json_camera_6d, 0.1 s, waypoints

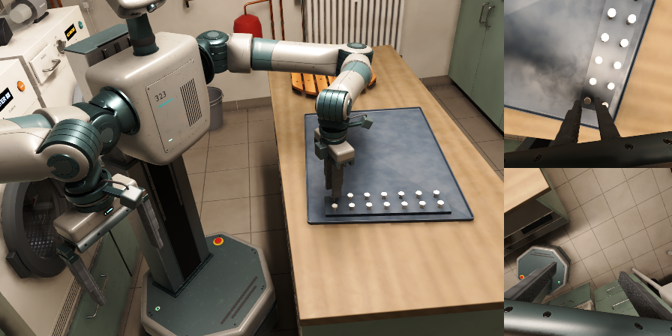R -221 179 719, 12 79 61, -56 56 -61, 128. L 222 58 1096, 12 79 60, 31 55 -78, 28. Base. Camera 791, -12 -79 -60
{"right": {"position": [-0.221, 0.179, 0.719], "rotation": [0.823, 0.263, -0.504, -0.556, 0.560, -0.614], "gripper": 0.128}, "left": {"position": [0.222, 0.058, 1.096], "rotation": [0.943, -0.281, 0.179, 0.310, 0.547, -0.778], "gripper": 0.028}, "base": [0.000, 0.000, 0.000]}

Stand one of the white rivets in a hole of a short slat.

{"right": {"position": [-0.221, 0.179, 0.719], "rotation": [0.823, 0.262, -0.505, -0.556, 0.559, -0.615], "gripper": 0.128}, "left": {"position": [0.223, 0.058, 1.097], "rotation": [0.942, -0.285, 0.177, 0.312, 0.547, -0.777], "gripper": 0.028}, "base": [0.000, 0.000, -0.001]}
